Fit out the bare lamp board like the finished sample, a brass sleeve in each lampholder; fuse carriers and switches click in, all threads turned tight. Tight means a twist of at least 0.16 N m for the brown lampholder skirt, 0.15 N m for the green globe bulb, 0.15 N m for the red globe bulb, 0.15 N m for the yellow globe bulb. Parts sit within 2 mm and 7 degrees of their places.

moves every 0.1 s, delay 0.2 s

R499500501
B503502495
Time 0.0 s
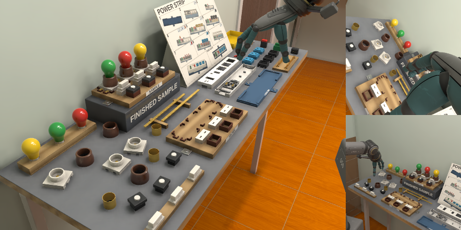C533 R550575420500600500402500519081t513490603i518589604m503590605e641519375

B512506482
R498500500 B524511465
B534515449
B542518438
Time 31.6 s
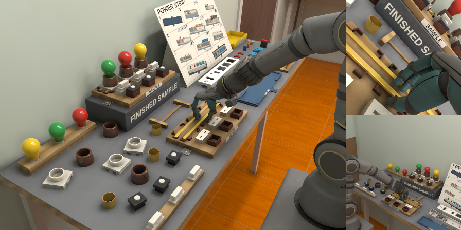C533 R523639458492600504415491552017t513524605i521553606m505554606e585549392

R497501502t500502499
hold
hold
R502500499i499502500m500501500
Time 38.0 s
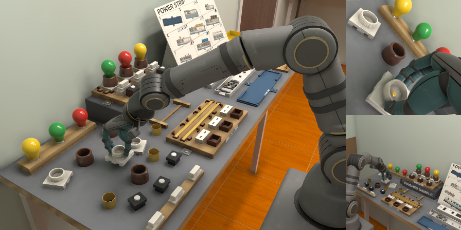C533 R467634415500600500411500546031t513517605i520560606m506561605e562556392

R551489549500502500500
R551493550t502521494
R551496550500502499500
R551498550
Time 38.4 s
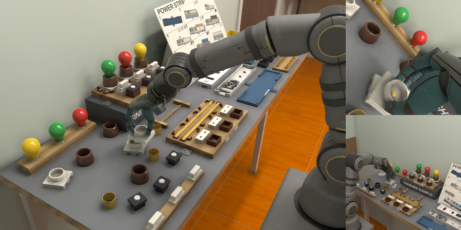C533 R479628426500600500412500547030t513518604i521560605m505560605e574552393

R551500550500501499500
R552502550
R552503551500502500500
R552504551
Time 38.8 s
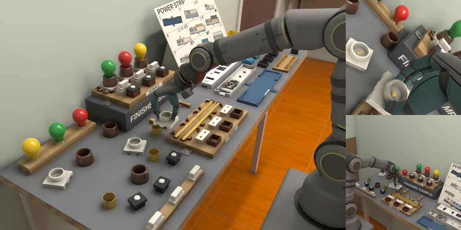C533 R497627444500600500413500549030t513518604i521560605m506560605e581550392

R551506550
R550508549500501499500
R546508545500501499500
R540508539500501499500
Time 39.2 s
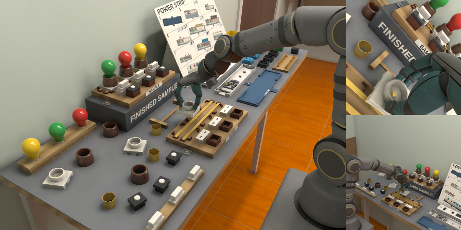C533 R514628460500600499414500551030t513518604i521560605m506560605e583550394

R532508531
R522507521
R513505513500501500500t503521494
hold
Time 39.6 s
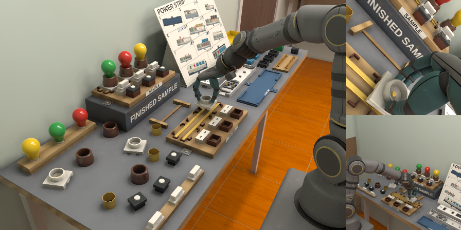C533 R527631473501600499414501551030t513518604i521560605m506560605e584551400

R502501503
hold
hold
hold
